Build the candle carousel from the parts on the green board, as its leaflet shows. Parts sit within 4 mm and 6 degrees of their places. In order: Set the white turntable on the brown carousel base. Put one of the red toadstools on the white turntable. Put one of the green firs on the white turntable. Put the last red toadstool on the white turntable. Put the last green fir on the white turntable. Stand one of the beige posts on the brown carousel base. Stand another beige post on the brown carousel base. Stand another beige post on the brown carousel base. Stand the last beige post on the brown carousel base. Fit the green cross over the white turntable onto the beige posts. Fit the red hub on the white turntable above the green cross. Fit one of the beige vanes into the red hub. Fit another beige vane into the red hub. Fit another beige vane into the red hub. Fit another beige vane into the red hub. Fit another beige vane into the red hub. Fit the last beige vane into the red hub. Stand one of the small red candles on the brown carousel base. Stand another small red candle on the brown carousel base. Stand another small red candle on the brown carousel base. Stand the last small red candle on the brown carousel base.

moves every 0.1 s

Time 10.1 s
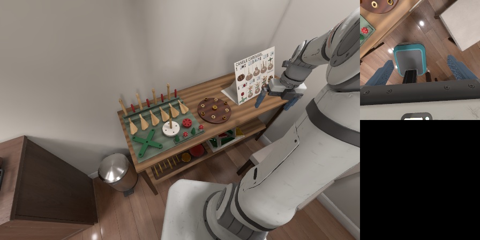C552 R598615356500600499599500488110e556517283

R500500500500500500460
R495501501500499500460
R487502502500497500460
R474504504499493500460
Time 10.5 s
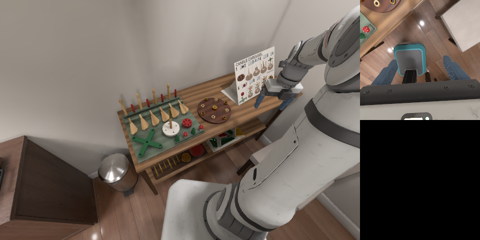C552 R594615356500600499600500491089e555517283

R460507507499490500460
R449509511500488500460
R443509512500486500460
R441509512500485501462
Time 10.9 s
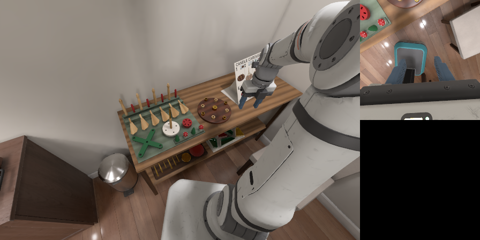C552 R573619360501600498600499510053e550516283

R441510512500485501500
R441510512500486501500
R441510512500486500500
R441510512500485500500
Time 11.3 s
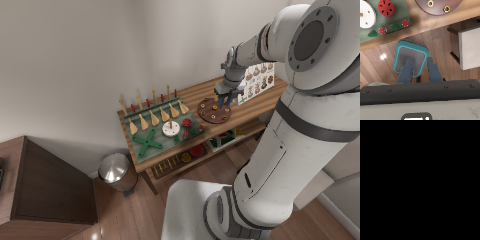C552 R551623365501600498596499528028e545517286

R441510512500485501500
R441511512500486501500
R441511512500486501500
R440511512500485501500
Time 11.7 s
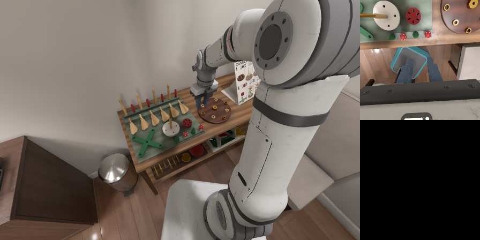C552 R523628370501600498587500550028e538519293

R440510512500485501500
R441510512500486501500
R443510512501486501500
R449510511501487501500
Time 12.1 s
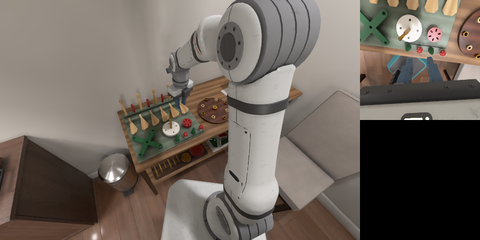C552 R499632374501600499575500567028e528523301

R458510509501490501500
R470509506501493501500
R481508504501495501500
R491506502
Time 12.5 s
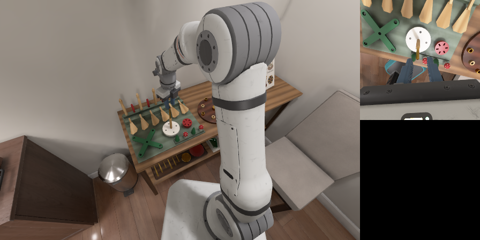C552 R488636377501600500568499574028e522527306

R496505501
R499503500
hold
R500500500
R500500500
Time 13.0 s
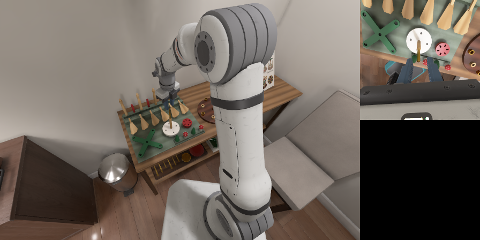C552 R487637377500600500568500574028e521527307

hold
R500506498
R501515496499499500500
R501526496
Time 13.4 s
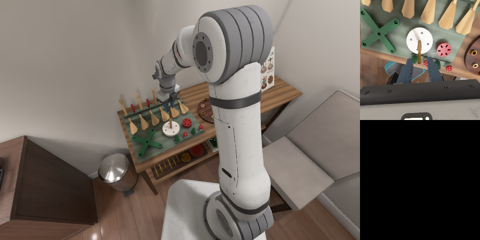C552 R487641376500600499567500574028e520528308

R501534498
R500532499
R500524500500500500487
R500514500
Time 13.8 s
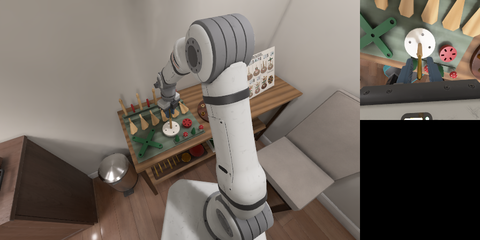C552 R487653376501600499567500574028e518532314

R500509500
R500504500
hold
hold
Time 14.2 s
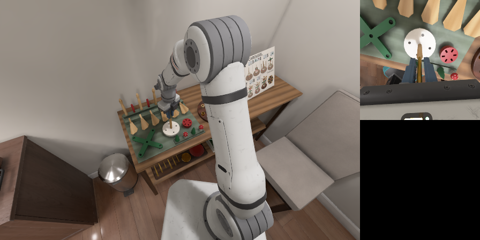C552 R487655376500600499567500574015e517533315

R500500500500500500485
hold
hold
hold
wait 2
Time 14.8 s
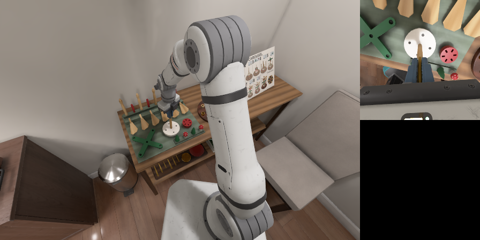C552 R487655376500600499567500574007e517533315

R500491500
R500482500
R500474500
R502472502
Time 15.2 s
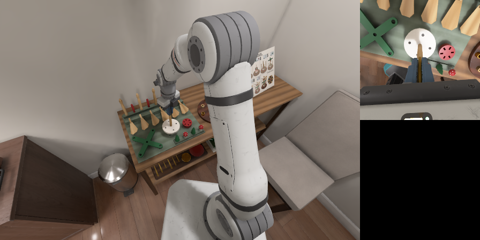C552 R487647376500600499567500574007e518531312

R508477511
R518485520
R530493532500499500500
R541497540
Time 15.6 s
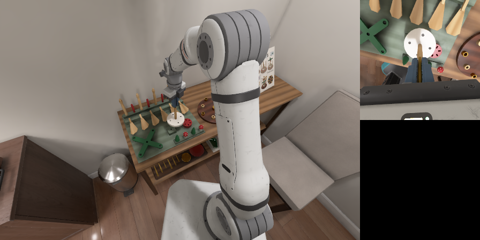C552 R497642386500600499566501575007e523530313

R548499542
R551500540
R553500536
R555500534500499499500
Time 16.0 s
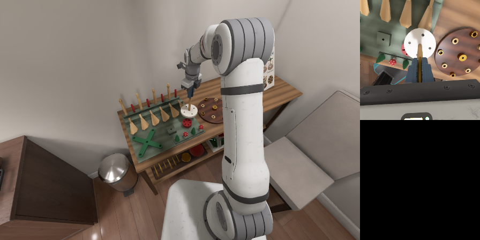C552 R518642402500600499566501575007e531536323

R557500530
R558500528
R560500525501499500500
R559501522
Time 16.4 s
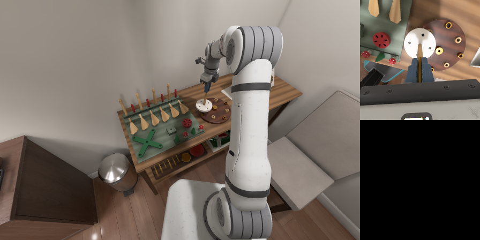C552 R543642414500600499565501576007e542542331

R553502517501499500500
R543503513501499500500
R530503508
R519504505500499500500
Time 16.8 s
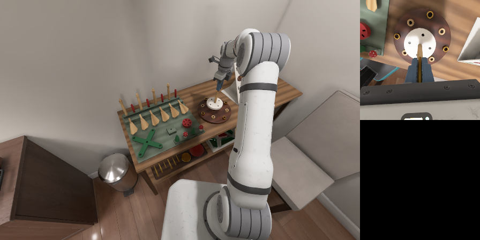C552 R559643419500600499564501577007e550546335

R509504502
R504504500
hold
hold
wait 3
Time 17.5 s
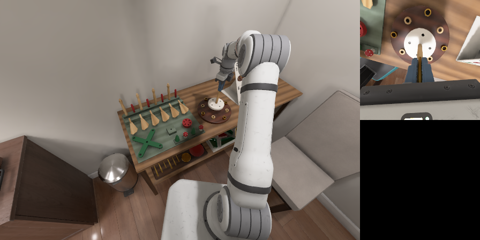C552 R561645419500600499564501577007e552548336

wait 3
R500500500500499500500
R500501500
R500503500
R500504500
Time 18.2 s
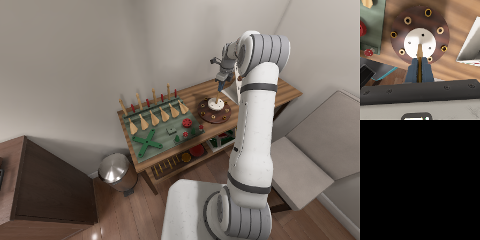C552 R561645420500600499563501578007e552548336

R500504500
R500504499
R500504499
R500504499
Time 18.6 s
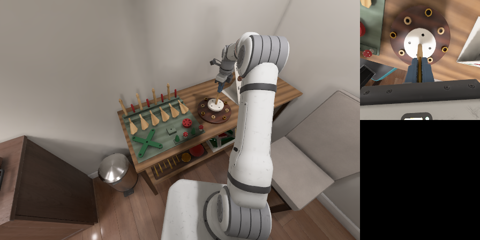C552 R561647420500600499563501578007e552549337

R500505500
R500505500
R500505500
R500505499
